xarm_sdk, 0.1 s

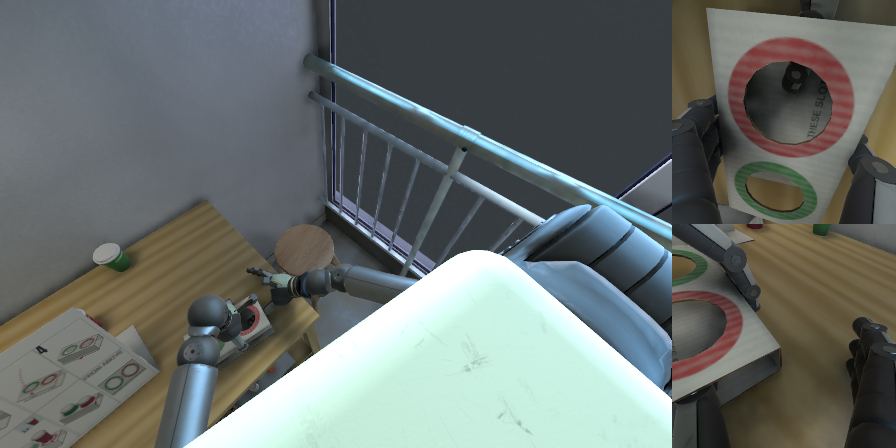R 504 -1 27, 51 72 -47, 85 -51 15, 126, tips 0 -77 145, 23 74 147, 0 74 147, -23 74 147. L 439 85 38, 15 1 -99, -99 -7 -15, 105, tips 0 60 147, 23 -62 148, 0 -63 147, -23 -64 147. Base. Camera 111 -41 841, 48 -32 -82, -55 -83 0
right.set_servo_cartesian([503.8, -0.5, 26.7, 162.0, -60.7, 75.0])
right.set_gripper_position(850)
right.move_thumb(0.0, -76.7, 144.6)
right.move_index(23.0, 73.7, 146.7)
right.move_middle(0.0, 73.7, 146.7)
right.move_ring(-23.0, 73.7, 146.7)
left.set_servo_cartesian([439.0, 84.8, 37.8, -171.3, -0.2, -86.0])
left.set_gripper_position(709)
left.move_thumb(0.0, 59.8, 146.7)
left.move_index(23.0, -62.1, 147.5)
left.move_middle(0.0, -63.0, 147.4)
left.move_ring(-23.0, -63.9, 146.9)
base.move(0.0, 0.0, 0.0)

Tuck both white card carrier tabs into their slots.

right.set_servo_cartesian([502.5, -3.5, 11.4, 153.2, -59.6, 82.2])
right.set_gripper_position(792)
right.move_thumb(0.0, -67.7, 148.2)
right.move_index(23.0, 73.6, 146.8)
right.move_middle(0.0, 73.6, 146.8)
right.move_ring(-23.0, 73.6, 146.8)
left.set_servo_cartesian([436.9, 84.5, 33.8, -171.0, -0.3, -86.0])
left.set_gripper_position(608)
left.move_thumb(0.0, 46.1, 148.7)
left.move_index(23.0, -48.5, 149.7)
left.move_middle(0.0, -48.5, 149.5)
left.move_ring(-23.0, -48.8, 149.1)
base.move(-0.1, -0.2, 0.0)
